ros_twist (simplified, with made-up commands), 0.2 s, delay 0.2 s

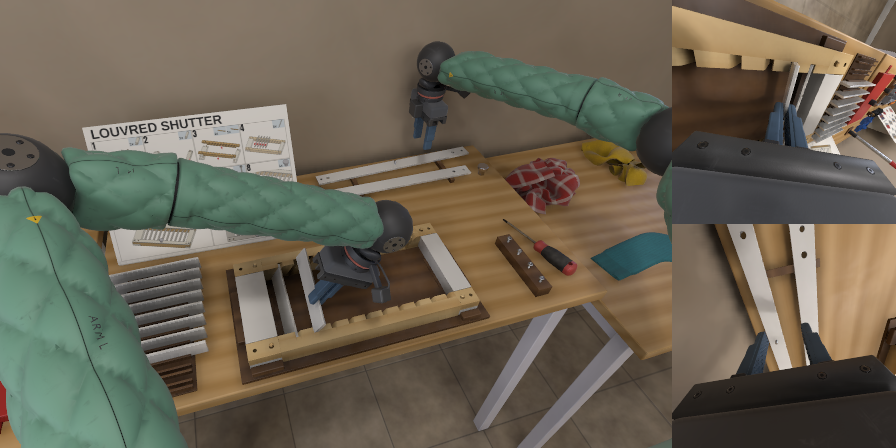R 997 -309 107, 0 1 -100, -100 -3 0, 47. L 611 84 68, 7 57 -82, 1 82 57, 5. Base. Camera 139 193 736, 68 -21 -70, -29 -96 1

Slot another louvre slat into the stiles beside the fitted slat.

right_twist: {linear: {x: 0.000, y: 0.000, z: 0.000}, angular: {x: 0.00, y: 0.00, z: 0.00}}
right_gripper: {position: 0.047}
left_twist: {linear: {x: 0.006, y: 0.024, z: -0.030}, angular: {x: 0.00, y: 0.10, z: 0.08}}
left_gripper: {position: 0.000}
cmd_vel: {linear: {x: 0.000, y: 0.000}, angular: {z: 0.00}}
